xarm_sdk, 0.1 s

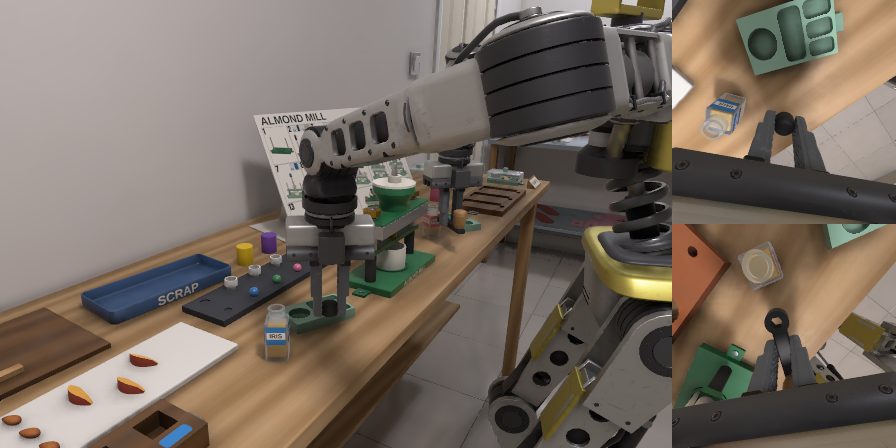R 283 -132 883, 0 0 -100, -87 -49 -1, 15. L 408 314 883, 0 0 -100, -94 -35 0, 21. Base. Camera 231 891 1193, 27 -91 -31, -96 -28 0
right.set_servo_cartesian([282.6, -131.7, 882.9, -179.7, 0.1, -60.4])
right.set_gripper_position(114)
left.set_servo_cartesian([408.0, 314.3, 883.3, -179.9, 0.0, -69.3])
left.set_gripper_position(160)
base.move(0.0, 0.0, 0.0)

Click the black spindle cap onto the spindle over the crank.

right.set_servo_cartesian([287.4, -120.5, 926.9, -179.7, 0.1, -54.9])
right.set_gripper_position(0)
left.set_servo_cartesian([409.8, 291.2, 931.3, -180.4, 0.1, -79.3])
left.set_gripper_position(2)
